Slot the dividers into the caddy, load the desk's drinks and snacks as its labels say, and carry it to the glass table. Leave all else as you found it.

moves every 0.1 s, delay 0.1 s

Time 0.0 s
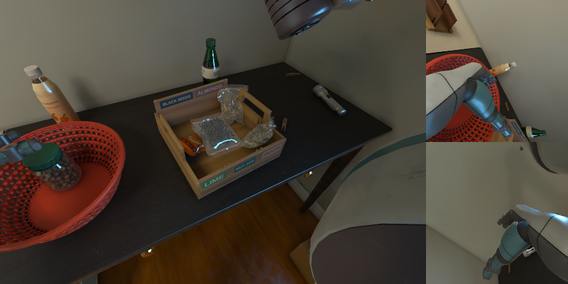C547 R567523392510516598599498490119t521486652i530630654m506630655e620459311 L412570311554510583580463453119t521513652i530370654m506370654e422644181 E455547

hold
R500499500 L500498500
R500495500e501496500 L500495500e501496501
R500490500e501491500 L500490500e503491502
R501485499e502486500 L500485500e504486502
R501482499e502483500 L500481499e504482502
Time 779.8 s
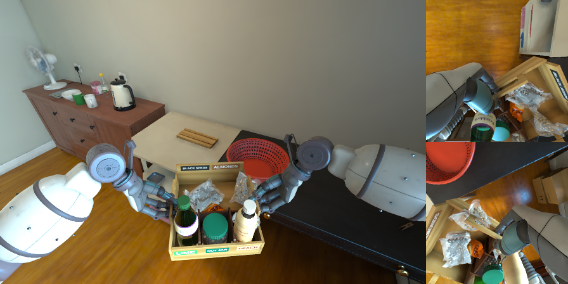C537 R533637355412547492547588505004t520552651i529575654m505578654e650579275 L469637348588548506547412504005t520451652i528426653m504424653e364625265 E508536

B501500503
hold
B500500502
hold
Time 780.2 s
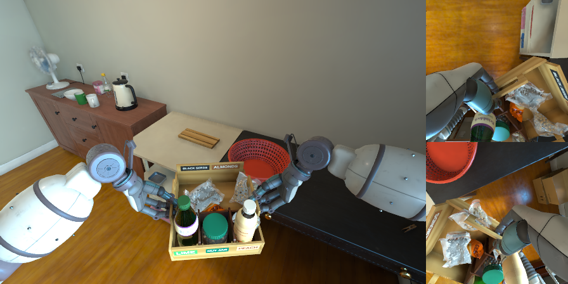C537 R533637355412547492547588505004t520552651i529575654m505578654e650579274 L469637348588548506547412504005t520451652i528426653m504424653e364625265 E508536

hold
B501501503
B502501507
B503501512
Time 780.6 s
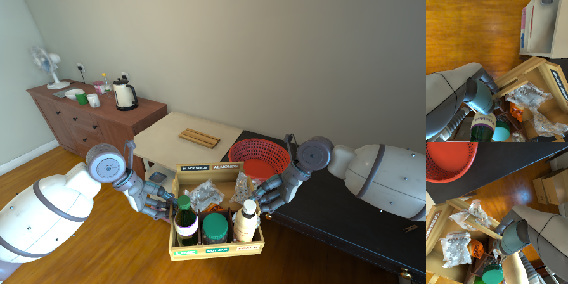C536 R533637355412547492547588505004t520552651i529575654m505578654e649579275 L469637348588548506548412504005t520451652i528426653m504424653e363626265 E508536

B503501514
B503501516
B503501516
B504501516
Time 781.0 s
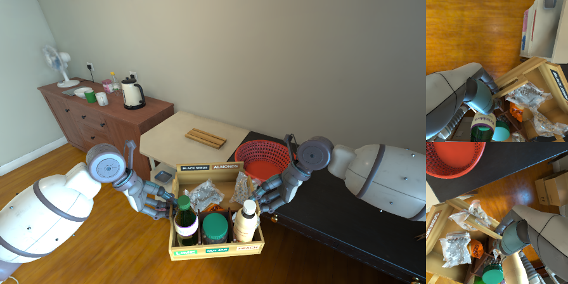C537 R533637355412547492547588505004t520552651i529575654m505578654e649579275 L469637348588548506547412504005t520451652i528426653m504424653e364625264 E508536

B503501514
B503501512
B502501508
B501501504
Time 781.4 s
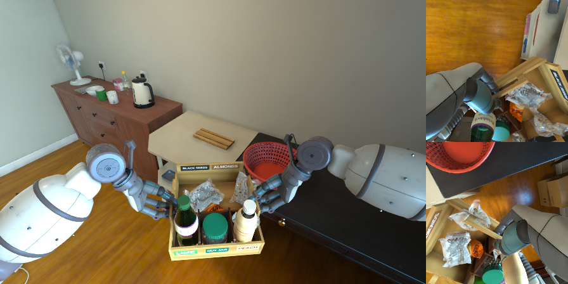C537 R533637355412547492547588505004t520552651i529575654m505578654e650579275 L469637348588548506547412504005t520451652i528426653m504424653e364625265 E508536

hold
B500500501
hold
B500500502
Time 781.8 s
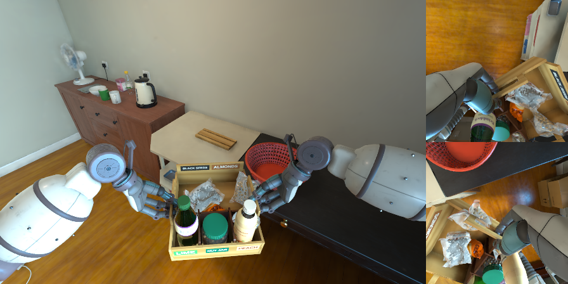C536 R533637355412547492547588505004t520552651i529575654m505578654e650579275 L469637348588548506547412504005t520451652i528426653m504424653e364625265 E508536

B501500503
B501500504
B501500504
B501500504
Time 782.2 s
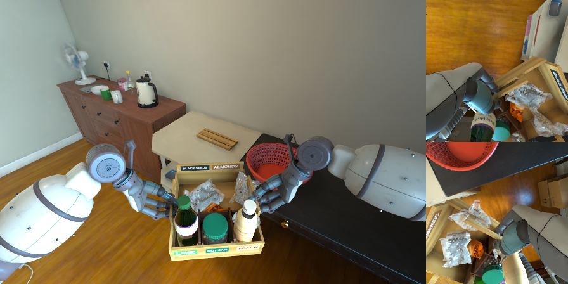C537 R533637355412547492547588505004t520552651i529575654m505578654e650579274 L469637348588548506547412504005t520451652i528426653m504424653e364625265 E508536

B501500505
B501501505
B501501506
B501501506
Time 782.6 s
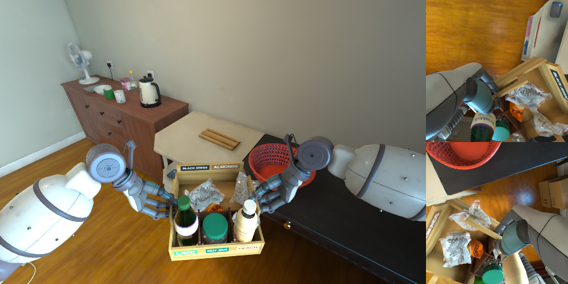C537 R533637355412547492547588505004t520552651i529575654m505578654e649579275 L469637348588548506548412504005t520451652i528426653m504424653e363625265 E508536

B502500507
B502500507
B502500508
B501501508
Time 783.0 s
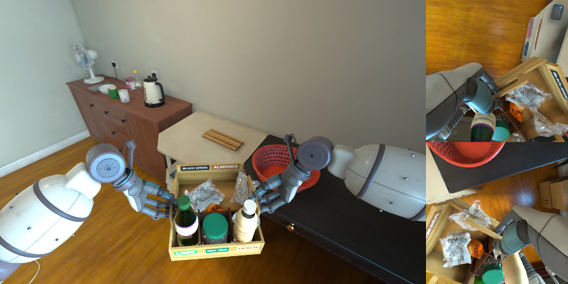C537 R533637355412547492547588505004t520552651i529575654m505578654e650579275 L469637348588548506547412504005t520451652i528426653m504424653e364625265 E508536

B502501509
B502501509
B502501509
B502501509
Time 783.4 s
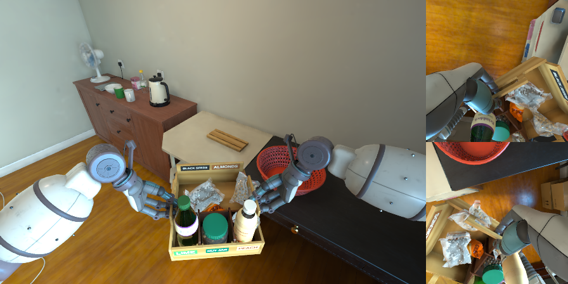C536 R533637355412547492547588505004t520552651i529575654m505578654e650579275 L469637348588548506547412504005t520451652i528426653m504424653e364625265 E508536

B502501509
B502500509
B502500509
B502501510
